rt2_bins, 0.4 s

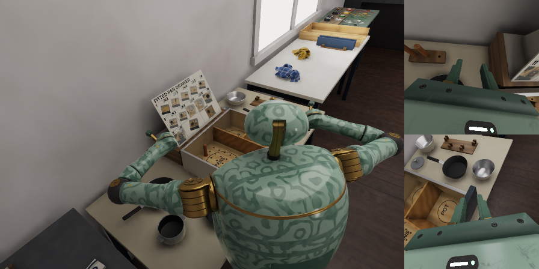R 551 -383 948, 70 -19 -68, -26 -97 0, 26. L 591 385 923, 61 36 -70, 51 -86 0, 42. Base. Camera -382 268 1768, 77 -11 -63, -20 -98 -8

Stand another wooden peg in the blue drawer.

0 128 128 128 128 128 128 196 109 199 113 125 132 169 158 128 128 128
